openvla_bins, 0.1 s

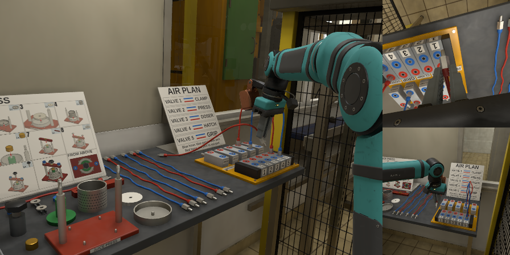R 230 20 1022, -18 92 35, -73 12 -68, 11. Base. Camera 402, 4 -97 -22

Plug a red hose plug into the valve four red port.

134 127 136 138 126 136 0 128 128 128
